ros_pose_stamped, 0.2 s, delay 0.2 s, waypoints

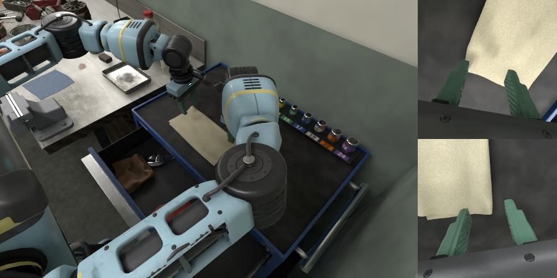R 585 -93 195, 6 1 -100, 98 18 6, 44. L 559 102 194, 10 -5 -99, -98 -16 -9, 47. Base. Camera 188 -381 761, 44 45 -78, 73 -69 1
right_pose: {position: {x: 0.5855, y: -0.0931, z: 0.1945}, orientation: {x: 0.641, y: 0.767, z: 0.023, w: 0.022}}
right_gripper: {position: 0.0437}
left_pose: {position: {x: 0.5591, y: 0.1019, z: 0.1938}, orientation: {x: -0.760, y: 0.648, z: -0.051, w: 0.013}}
left_gripper: {position: 0.0468}
base: {forward: 0.0000, left: 0.0000, turn_left: 0.000}

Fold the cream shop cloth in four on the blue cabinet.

right_pose: {position: {x: 0.5833, y: -0.0793, z: 0.2012}, orientation: {x: 0.548, y: 0.837, z: 0.007, w: 0.005}}
left_pose: {position: {x: 0.5397, y: 0.0939, z: 0.2010}, orientation: {x: -0.829, y: 0.555, z: -0.072, w: -0.025}}
left_gripper: {position: 0.0408}
base: {forward: -0.0001, left: 0.0000, turn_left: 0.000}
